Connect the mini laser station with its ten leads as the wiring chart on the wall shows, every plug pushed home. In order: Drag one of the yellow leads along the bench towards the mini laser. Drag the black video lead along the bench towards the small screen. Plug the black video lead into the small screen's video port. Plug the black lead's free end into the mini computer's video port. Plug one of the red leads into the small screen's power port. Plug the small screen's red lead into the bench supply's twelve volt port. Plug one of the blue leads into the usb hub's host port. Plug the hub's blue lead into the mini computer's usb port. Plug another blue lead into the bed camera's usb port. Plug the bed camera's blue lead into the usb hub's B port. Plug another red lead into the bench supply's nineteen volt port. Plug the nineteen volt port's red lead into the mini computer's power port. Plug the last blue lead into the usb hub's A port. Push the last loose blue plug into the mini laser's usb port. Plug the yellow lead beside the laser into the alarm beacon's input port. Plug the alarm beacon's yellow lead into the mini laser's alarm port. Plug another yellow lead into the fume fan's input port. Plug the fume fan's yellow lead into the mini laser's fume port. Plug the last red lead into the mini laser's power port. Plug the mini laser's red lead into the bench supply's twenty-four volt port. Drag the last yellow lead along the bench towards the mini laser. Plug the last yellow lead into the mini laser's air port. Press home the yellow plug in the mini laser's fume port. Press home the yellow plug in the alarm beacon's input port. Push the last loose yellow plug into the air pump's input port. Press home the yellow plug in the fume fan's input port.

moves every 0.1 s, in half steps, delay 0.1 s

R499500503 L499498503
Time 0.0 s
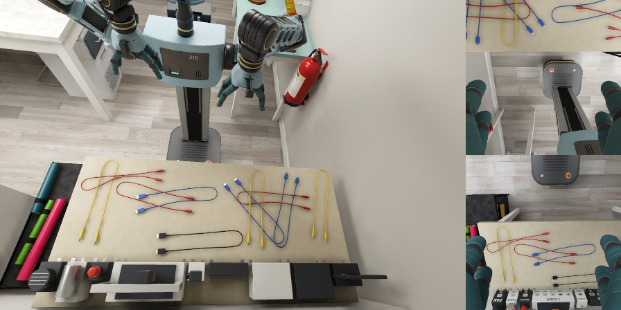C562 R438628388500600500600500498112t519434631i519566631m481566631r481434631e379599428 L519626363500600500400500502112t519566631i519434631m481434631r481566631e558604420

R499494503 L499494503
R499480503e501482497 L499480503e499482498
R499462503e502464499 L499462503e499464498
R500446504e502450499 L499446503e497450499
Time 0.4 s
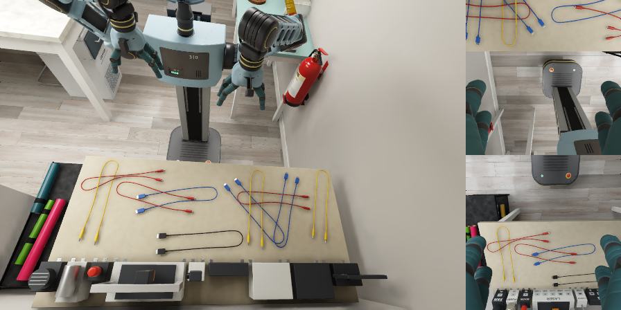C562 R438626388500600500600500498112t519434631i519566631m481566631r481434631e379599428 L519624363500600500400500502112t519566631i519434631m481434631r481566631e558603420

R500440504e504448498 L500440504e495446498
R499440503e504448498 L500440504e495446498
R499446503e503448496 L499444503e496448497
R499452503e499450498 L499452503e501450497
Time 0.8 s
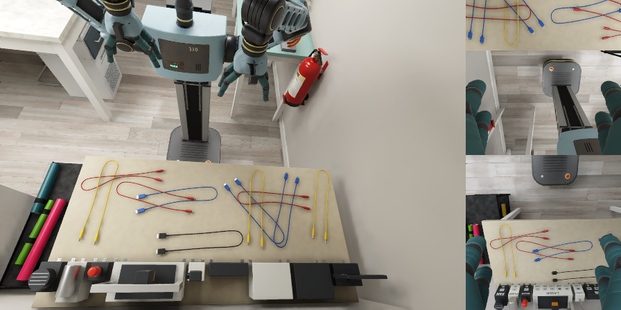C562 R438615388500600500600500498112t519434631i519566631m481566631r481434631e380590428 L519614363500600500400500502112t519566631i519434631m481434631r481566631e558594420

R499466503e496454500 L499466503e506456499
hold
hold
hold
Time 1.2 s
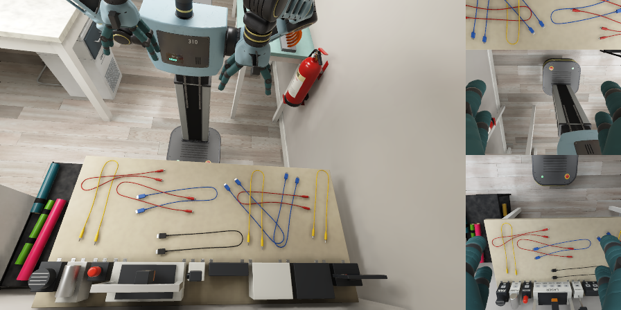C562 R438610388500600500600500498112t519434631i519566631m481566631r481434631e379582428 L519608363500600500400500502112t519566631i519434631m481434631r481566631e558587420

hold
B501500501
B507501503
R501498502 B516503508
B525505513
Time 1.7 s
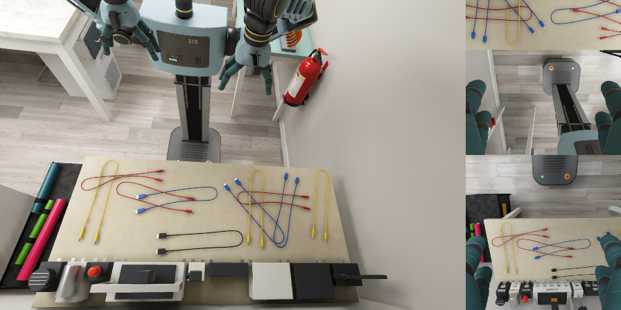C562 R438610387500600500600500499112t519434631i519566631m481566631r481434631e379582427 L520608363500600500400500501112t519566631i519434631m481434631r481566631e559587419

L504502489 B533506517
B540507520
B546509524
B551510526
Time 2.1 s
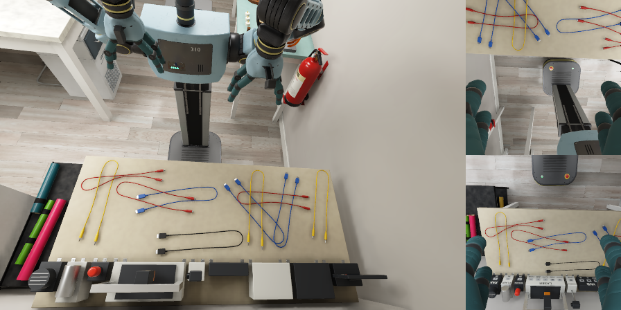C562 R445610372500600500600500503112t519434631i519566631m481566631r481434631e384582409 L527608351500600500400500496112t519566631i519434631m481434631r481566631e563587410

B553510527
B554510528
B553510528
B551510526
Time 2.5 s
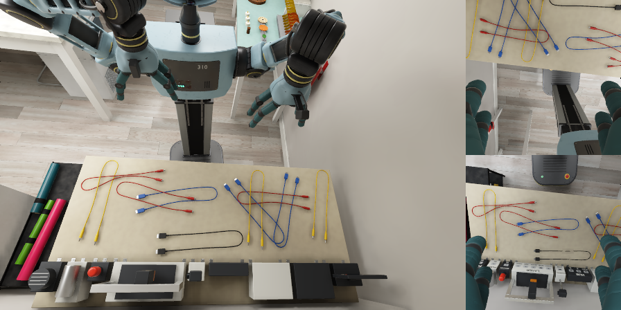C562 R459610344500600500599500513112t519434631i519566631m481566631r481434631e396582373 L543608331500600500401500487112t519566631i519434631m481434631r481566631e575586392

B546509523
B541508521
B534506518
B526504514
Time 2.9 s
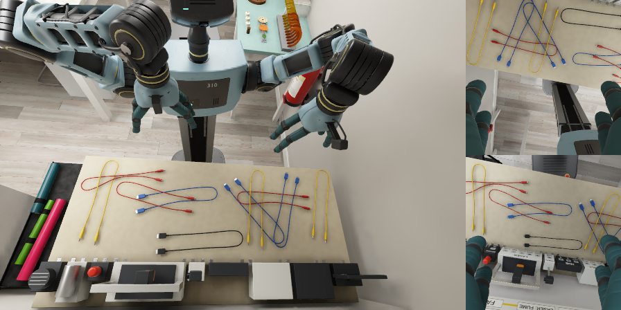C562 R471610326500600500598500519112t519434631i519566631m481566631r481434631e404582355 L555608318500600500402500481112t519566631i519434631m481434631r481566631e581586383

R495498507 B517503509
B508502504
hold
hold
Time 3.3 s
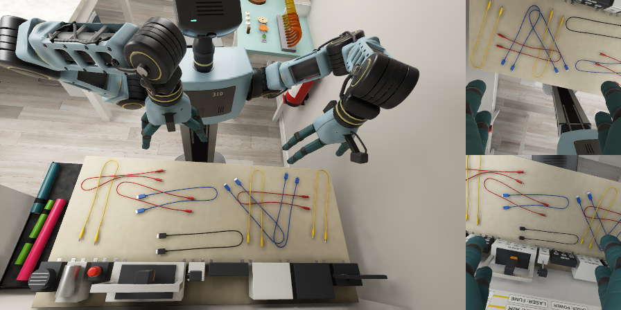C562 R476610318500600500598500522112t519434631i519566631m481566631r481434631e408582345 L561608313500600500402500478112t519566631i519434631m481434631r481566631e585586379

hold
R500506496
R503514488501498502500
R503526483502496504500e504516471
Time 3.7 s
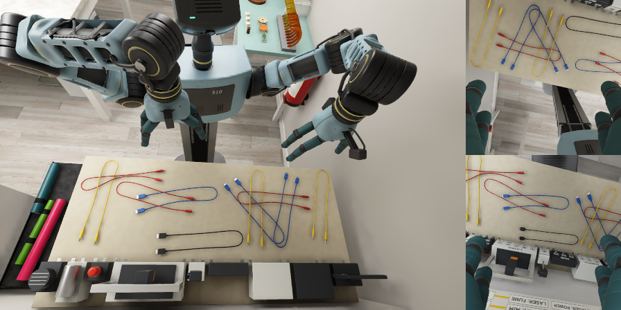C562 R476610320500600500598500522112t519434631i519566631m481566631r481434631e409582345 L560608314500600500402500478112t519566631i519434631m481434631r481566631e585586378

R502536481503494505500e503526456
R500550478504492507500e501536444
R500562473504492507500e502546437
R501574466504492505500e502558430
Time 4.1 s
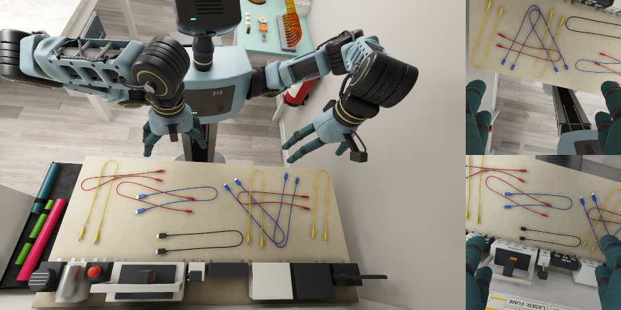C562 R476616316497600502597503525112t519434631i519566631m481566631r481434631e409585338 L561608314500600500402500478112t519566631i519434631m481434631r481566631e585586378

R504582462504490503500e500570427
R505592460503490501500e499584425
R504598462502492499500e497598426
R504604462501494497500e494612429
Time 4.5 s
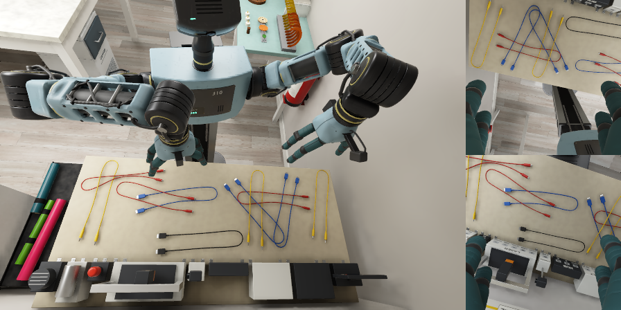C562 R477630309494600504595505531112t519434631i519566631m481566631r481434631e409597326 L560608314500600500402500478112t519566631i519434631m481434631r481566631e585586378

R500610464501498493500e490624438
R499614465500502491500e487630451
R493616468498508487500e479640466
R488614470497512488500e477642480
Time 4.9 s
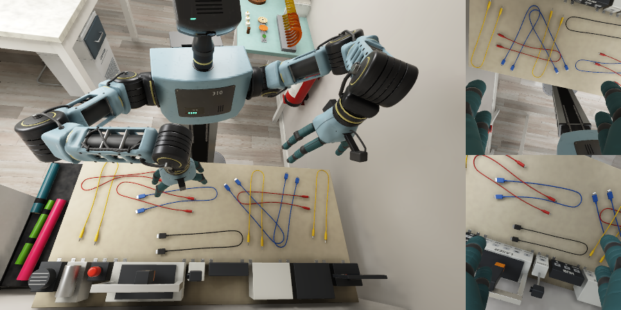C562 R478652301498600505595501532112t519434631i519566631m481566631r481434631e407623313 L560608314500600500402500478112t519566631i519434631m481434631r481566631e585586378

R480614472497518488500e474642497 Le500494500
R474614475495522489500e472636511 Le497504495
R465612479496526491500e468630527
R458606483495530494500e467622538
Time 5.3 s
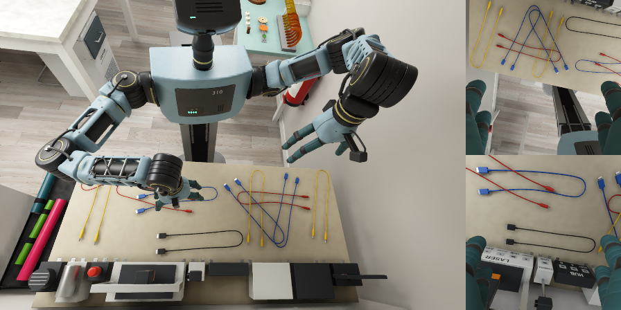C562 R475670296505600503597495523112t519434631i519566631m481566631r481434631e403642313 L560608314500600500402500478112t519566631i519434631m481434631r481566631e585586379

R449600487495532498500e467608547
R443596492492534502500e466596554
R438588497491534504500e468582558
R437578499492532506500e471570559
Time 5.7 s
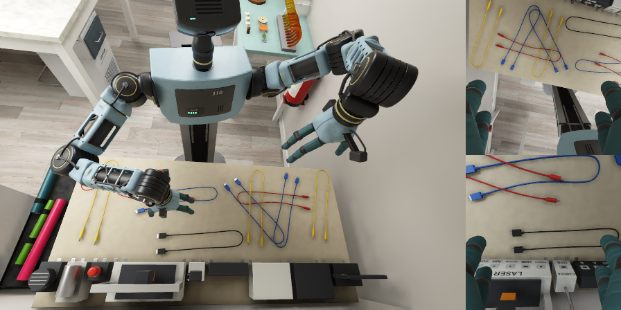C562 R467688293508600499600492505112t519434631i519566631m481566631r481434631e397662321 L560608314500600500402500478112t519566631i519434631m481434631r481566631e585586378

R439568503493528508500e474556555
R443558506494526510500e477544549
R448546508494522510500e481534543
R455536509495518509500e486524536
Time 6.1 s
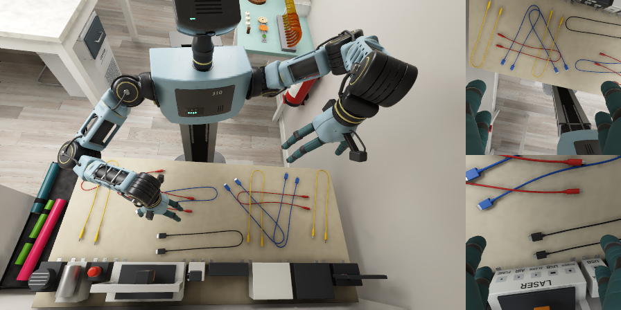C562 R456701292503600493599496487112t519434631i519566631m481566631r481434631e392672331 L560608314500600500402500478112t519566631i519434631m481434631r481566631e585587378

R466526508497512508500e489516528
R478518506498508505500e494510516
R489508505e499506507
hold
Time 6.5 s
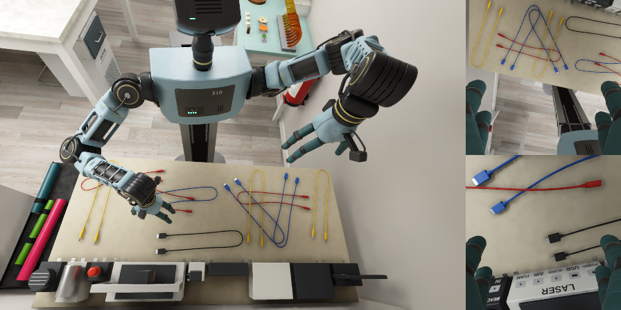C562 R449706293498600491598500478112t519434631i519566631m481566631r481434631e389676337 L560608314500600500402500478112t519566631i519434631m481434631r481566631e585586378

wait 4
R501498502
hold
hold
hold
L500500504497502504500
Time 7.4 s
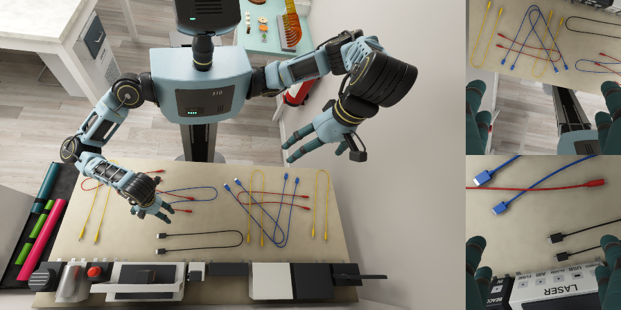C562 R449707293498600491597500478112t519434631i519566631m481566631r481434631e389676337 L560608314500600500402500478112t519566631i519434631m481434631r481566631e585587378

L500500504494506510500e509500513
L502500508489510519500e518502527
L501498511482516531500e527506542
L497496512474520542500e540514559
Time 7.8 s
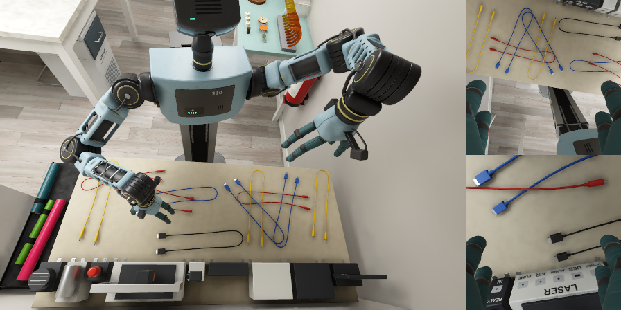C562 R449707293498600491597500478112t519434631i519566631m481566631r481434631e389676337 L560608314493600496402492482112t519566631i519434631m481434631r481566631e587587381

L493492512465524555500e550524571
L487484515455526567500e558536583
L479470517445528578500e564552591
L473452518432526589500e568572594
